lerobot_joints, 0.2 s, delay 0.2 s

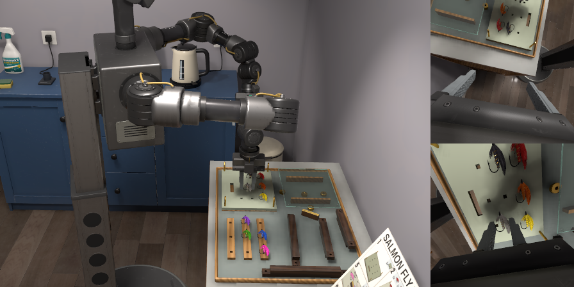R joints 88 21 -114 114 -68 -11 108, 425 -152 883, 0 0 -100, 96 -28 0, 29. L joints 93 33 -106 95 -56 19 50, 528 149 972, -12 -43 -90, -96 27 0, 110. Torso joints 796. Base. Camera -81 -1517 1850, 24 84 -48, 96 -26 1
{"right_j1.pos": 88.3, "right_j2.pos": 20.8, "right_j3.pos": -113.6, "right_j4.pos": 114.4, "right_j5.pos": -68.4, "right_j6.pos": -11.2, "right_j7.pos": 108.3, "right_grip.pos": 27, "left_j1.pos": 93.0, "left_j2.pos": 33.1, "left_j3.pos": -106.1, "left_j4.pos": 95.1, "left_j5.pos": -55.6, "left_j6.pos": 19.0, "left_j7.pos": 49.8, "left_grip.pos": 100, "t1.pos": 796.0, "forward.pos": 0.0, "left.pos": 0.0, "turn_left.pos": 0.0}

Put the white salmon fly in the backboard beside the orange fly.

{"right_j1.pos": 87.1, "right_j2.pos": 15.3, "right_j3.pos": -112.4, "right_j4.pos": 105.4, "right_j5.pos": -68.2, "right_j6.pos": -8.8, "right_j7.pos": 105.4, "right_grip.pos": 23, "left_j1.pos": 93.0, "left_j2.pos": 33.1, "left_j3.pos": -106.0, "left_j4.pos": 95.1, "left_j5.pos": -55.6, "left_j6.pos": 19.0, "left_j7.pos": 49.9, "left_grip.pos": 100, "t1.pos": 795.9, "forward.pos": 0.0, "left.pos": 0.0, "turn_left.pos": 0.0}
